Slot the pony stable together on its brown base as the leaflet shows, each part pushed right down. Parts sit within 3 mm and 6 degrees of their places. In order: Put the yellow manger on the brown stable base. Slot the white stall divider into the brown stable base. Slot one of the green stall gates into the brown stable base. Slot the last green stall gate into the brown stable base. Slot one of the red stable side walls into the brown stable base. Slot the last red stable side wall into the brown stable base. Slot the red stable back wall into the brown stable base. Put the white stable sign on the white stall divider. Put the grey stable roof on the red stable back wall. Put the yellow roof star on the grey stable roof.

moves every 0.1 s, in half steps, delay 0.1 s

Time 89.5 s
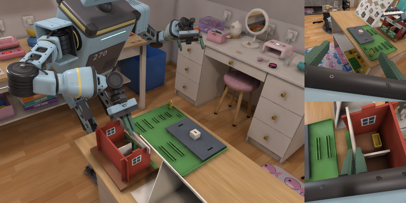C534 R486666434540577449421501439005e394607435 L558632572509532406401509494110e512658672

R500510500
hold
R500506500
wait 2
R500506500500500500540
R500506500500500500540
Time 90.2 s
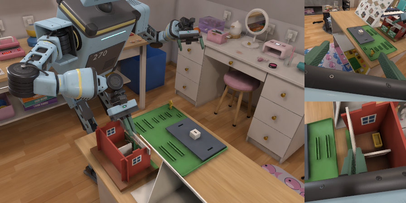C534 R486667434540576449421501439005e394608435 L558632573509532406401509494110e512658672

R500504500500500500540
R500498500500500500527
hold
hold
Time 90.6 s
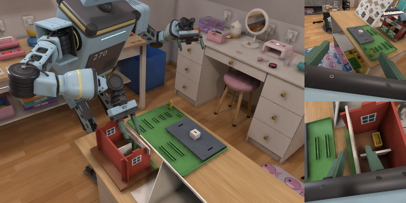C534 R486668435540577449421501439046e394608435 L558632572509532406401509494110e512658672

hold
hold
hold
R500490500
R504476502
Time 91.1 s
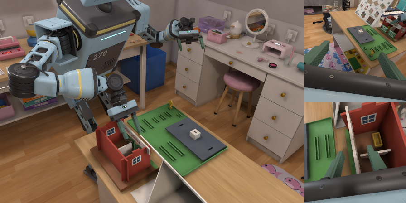C534 R486667434540577449421501439052e394608435 L558632572509532406401509494110e512658672

R527456512
R554446523e560472503
R579464531e587476506
R594492536e606492515
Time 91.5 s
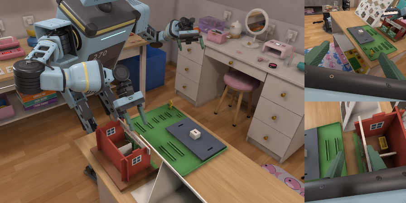C534 R497658439540576449421501439052e406603436 L558632572509532406401509493110e512658672

R598512540e610504522
R598520540e605510529
R594528540e597516534
R594528538500500500500
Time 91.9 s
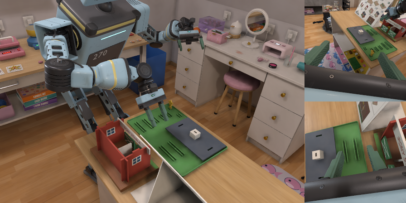C534 R516661446539577449421500439052e424604439 L558632572509532406401509493110e512658672

R594534538
R594534538
R594536538
R592538536500500498500
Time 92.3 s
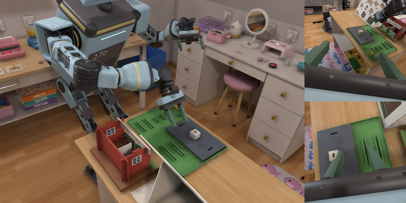C534 R536668454539577449421500439052e444609450 L558632572509532406401509493110e512658672

R585546535e570530570
R573552530500500500500e565530573
R544544516
R514532505
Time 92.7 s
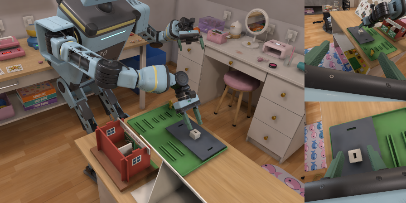C534 R554678461538577449420500440052e461616465 L558632572509532406401508493110e512658672

R500516496500500498500
R498506498
hold
hold
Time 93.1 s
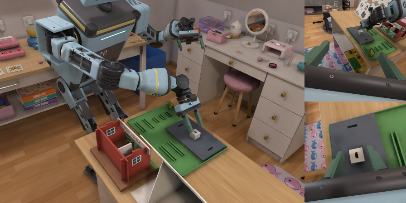C534 R554681461539577449420500440052e462619468 L558632572509532406401509494110e512658672

R502508498
R504518496
R504532498498500500500
R502540500
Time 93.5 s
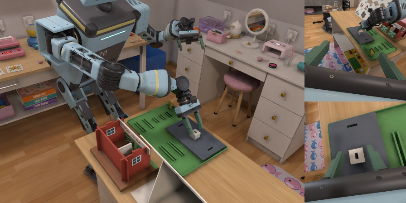C534 R555685461539577449420500440052e463621469 L558632572509532406401509494110e512658672

R500536500
R500522498
R500510500
hold
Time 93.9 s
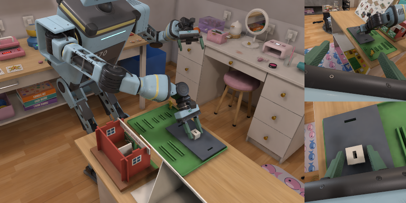C534 R555691460539577449420500440052e463624471 L558632572509532406401509494110e512658672

hold
R500500500
R500500500500500500460
R500500500500500500460
R500500500500500500460
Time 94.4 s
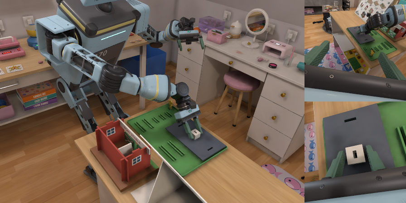C534 R555691461539577449420500440034e463624471 L558632572509532406401509494110e512658672

R500500500500500500466
hold
R500490500
R496476500
R486446499
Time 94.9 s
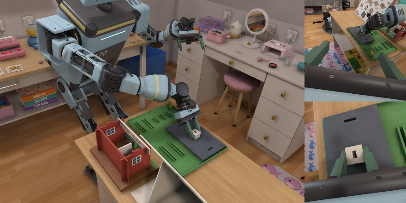C534 R555689461539577449420500440034e463623470 L558632572509532406401508494110e512658672

R468422499
R444420497
R423434495
R411448490e432458434
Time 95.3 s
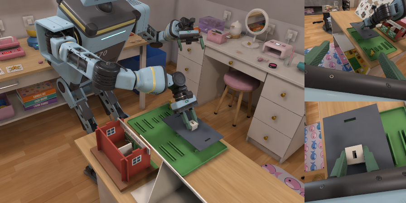C534 R548676461539576449420500440034e457615461 L558632572509532406401509494110e512658672

R406456486e426462438
R404460482e425468444
R402462479e419472449
R401464475e411476452
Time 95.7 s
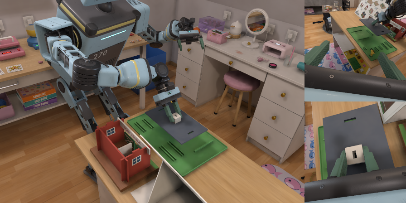C534 R525664458539576449420500439034e437606445 L558632572509532406401508494110e512658672

R405464468502500500500e404478456
R404466464e400482463
R406466460500500500500e399484471
R410470454e394484477
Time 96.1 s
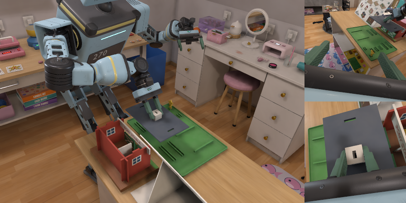C534 R504656451540577450421501439034e415602437 L558632572509532406401508494110e512659672

R413468445
R416474437
R424482430500500500500
R437498425
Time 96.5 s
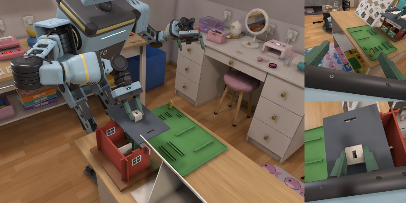C534 R485650439540577450421501439034e391601435 L558632572509532406401509494110e511658672

R451514428
R474524452
R490524483
R500514500
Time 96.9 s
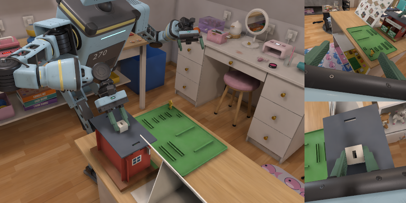C534 R476654426540577450421501439034e380604437 L558632572509532406401509494110e512658672

hold
hold
R500500500
hold
R500506500
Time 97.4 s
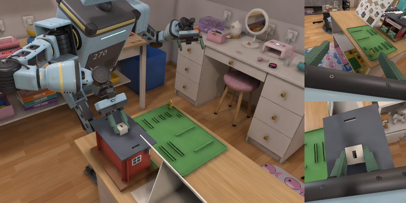C534 R476655426540577449421501439034e380604437 L558632572509532406401509494110e512658672

R502512500e506498499
R502514500498498500500e506496499
R502510502
R500510502500500500500
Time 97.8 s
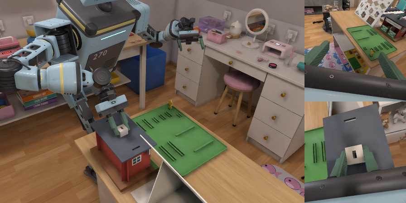C534 R477658426540576449421500439034e381604436 L558632572509532406401508494110e512658672

R500508500
R500506500
hold
hold
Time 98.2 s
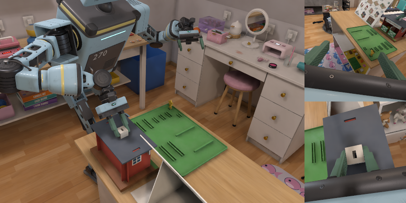C534 R477659426540576449421501439034e381605436 L558632572509532406401509494110e512658672

hold
R500504500
R500508500
R500508500
R500508500
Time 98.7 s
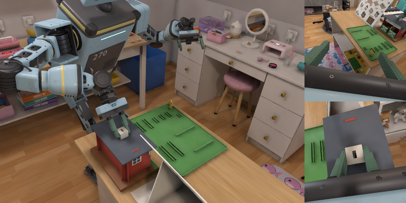C534 R477660427540576449421501439034e382605436 L558632572509532406401509494110e512658672

hold
hold
hold
R500506500500500498517
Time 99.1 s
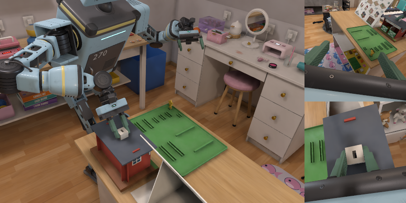C534 R477661427540576449421500439034e382605436 L558632573509532406401509494110e512658672

hold
hold
hold
R496500498
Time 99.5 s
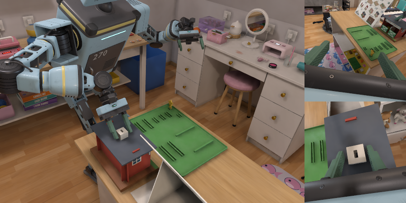C534 R477661427540576449421501439050e382605436 L558632573509532406401508494110e512658672

R496490498
R500462502
R505426508
R512410521
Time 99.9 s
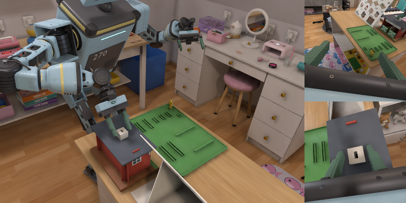C534 R477652427540576449421501439051e381603437 L558632572509532406401509494110e512658672

R524412540e536462497
R538432561502500502500e558458497 Le498498500
R547458578e582464499
R552486588e592478500
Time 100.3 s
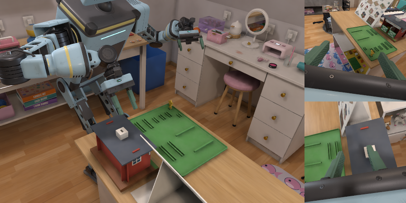C534 R483638437540577450421501439051e388597436 L558632572509532406401509493110e512658672

R554504590e599484505
R552520590e604488513
R552530590
R552534588
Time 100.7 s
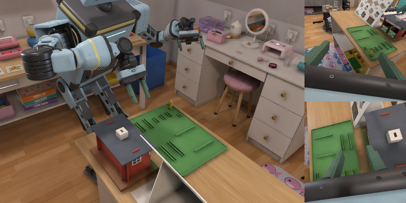C534 R495640457540577449421500439051e410593437 L558632572509532406401508494110e512658672

R552538586
R550542584500502500500e600514537
R548544584e599516547
R548544584e593522554
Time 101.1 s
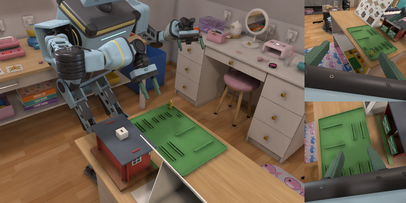C534 R508650478539577449420500440051e439596447 L558632572509532406401509494110e512658672

R550546584e588526558
R547548582
R547544582
R548544584
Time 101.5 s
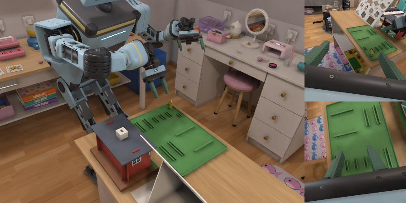C534 R519660496539577449420500440051e457603461 L558632572509532406401509494110e512658672

R548548584
R547550578e553532574
R543556573e545532574
R531550553
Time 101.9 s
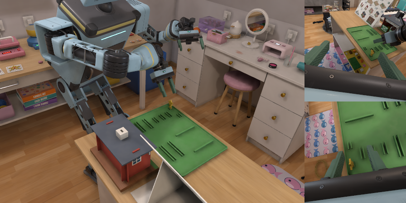C534 R529671514539577449420500440051e470611478 L558632572509532406401509494110e512658672

R514538525
R502524504
hold
hold
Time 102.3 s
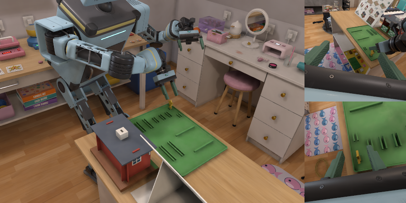C534 R531677517539577449420500440051e471615481 L558632572509532406401509494110e512658672

hold
R502508498500500502472
R502520496
R500536498
R500546500
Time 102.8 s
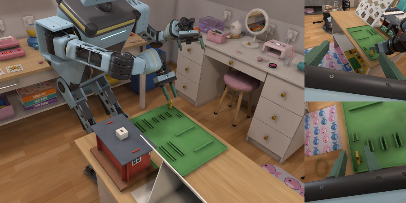C534 R531680516538577449420500440024e471617482 L558632572509532406401509494110e512658672

R500540500
R500528500
hold
R500504500
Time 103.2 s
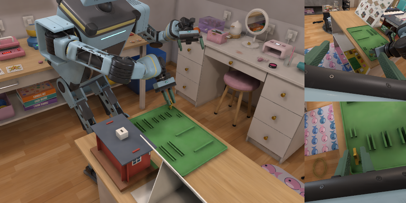C534 R531688516538577449420500440023e471621483 L558632572509532406401509494110e512658672

hold
hold
R500500500500500500477
hold
hold
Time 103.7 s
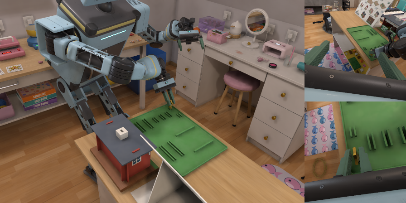C534 R531688516538577449420500440010e471621483 L558632572509532406401509494110e512658672

hold
hold
hold
R500494500
R500484500
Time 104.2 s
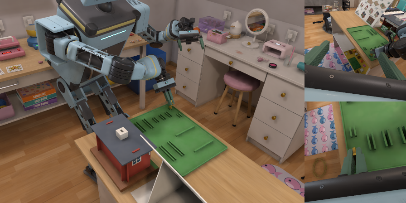C534 R531687516538577449420500440006e471621483 L558632572509532406401509494110e512658672

R497462492
R488432481
R477420462
R464428439e466446435
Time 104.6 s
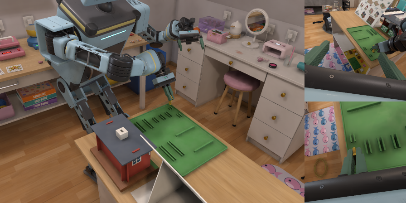C534 R528674512539577449420500439006e469613476 L558632573509532406401509494110e512658672

R457440423
R453450418
R450456416
R450460414
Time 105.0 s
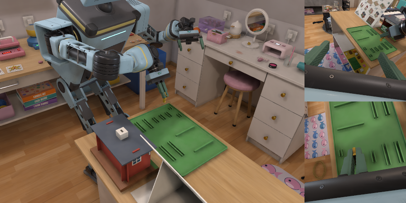C534 R519664497539577449420500439006e460606464 L558632572509532406401509494110e512658672

R450462412e420468433
R450462412500500500500e412466438
R448464412e407474444
R448466412e401482449
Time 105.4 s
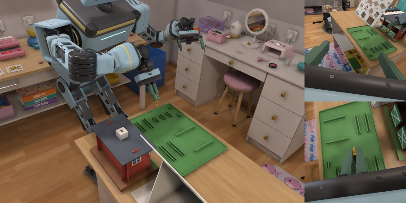C534 R506654475539577449421500439006e436598445 L558632572509532406401509494110e512658672

R448466410e398486457
R448468410500500500500e392486463
R448468410e391488472
R448472410e392500481
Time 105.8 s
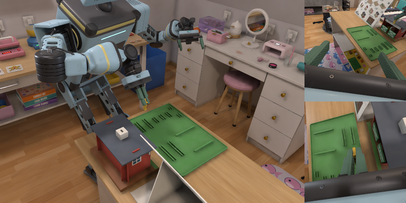C534 R494647456539577450421500439006e412595437 L558632572509532406401508494110e512658672

R448472410e394504487
R446476408e397504495
R446482408e402508501
R448488410e410512506
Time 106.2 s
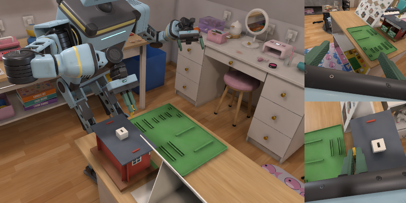C534 R484642438539577450421500439006e395596436 L558632572509532406401509494110e512658672

R460502429
R479514464500500498500
R493514491
R500508500
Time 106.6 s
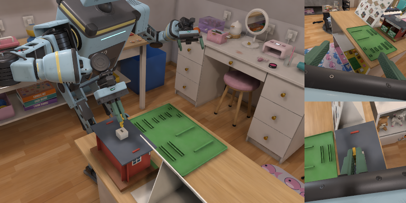C534 R477644426540577450421501439006e380599437 L558632572509532406401509494110e512658672

hold
hold
hold
R500510498500500502500
R500520496500500504500
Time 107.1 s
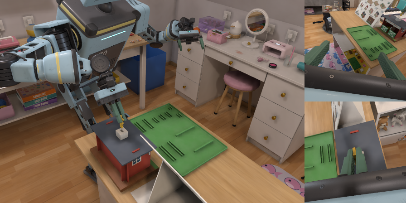C534 R477644426540577450421501439006e380599437 L558632572509532406401509494110e512658672

R502520498
R502516500
R500514500
R500514500
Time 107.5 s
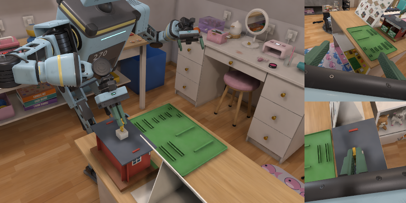C534 R477648426538578450421500439006e381601437 L558632572509532406401509494110e512658672

R500512500
R500510500
R500506500
hold
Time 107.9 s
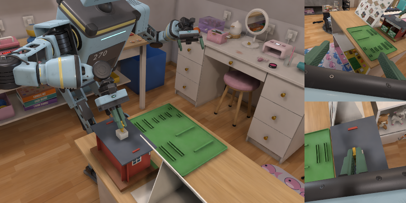C534 R477650426539577450421500439006e381601437 L558632572509532406401509494110e512658672

hold
R498504500500498500540
R498504500500500500540
R500502500500500500538
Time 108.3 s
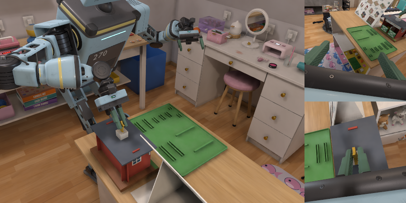C534 R477651426539577450421500439027e381602437 L558632572509532406401509494110e512658672

hold
hold
hold
R500496500
R500486500
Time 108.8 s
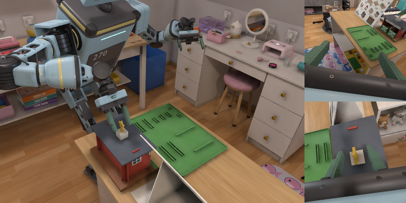C534 R477651426539577450421500439050e381601437 L558632572509532406401509494110e512658672

R498468502
R494446505e494480505
R483434518e486474505 Le498496500
R467436539
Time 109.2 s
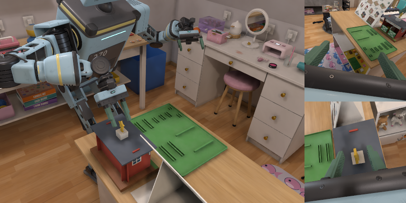C534 R476644426539577450421500439050e380599437 L558632572509532406401509494110e512658672

R453446554
R447452561
R452466552
R465480539
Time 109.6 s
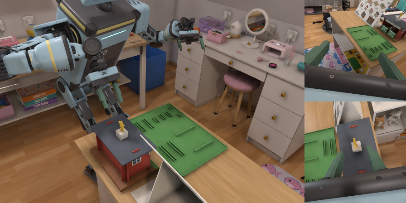C534 R466630439539577449421500439050e372596439 L558632572509532406401509494110e512658672

R480492522
R493498509
hold
hold
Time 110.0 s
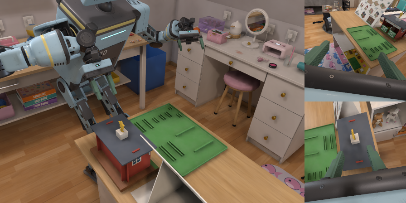C534 R462628443539577449421500439050e371596440 L558632572509532406401509494110e512658672

hold
hold
hold
hold
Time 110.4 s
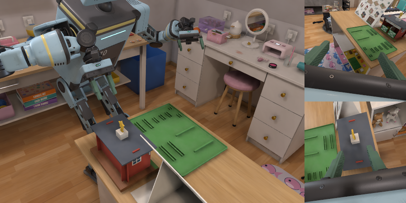C534 R462628443539577450421500439050e371596440 L558632572509532406401509494110e512658672

hold
hold
hold
hold
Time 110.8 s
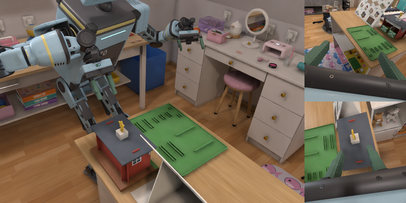C534 R462628443539577450421500439050e371596440 L558632572509532406401509494110e512658672

done
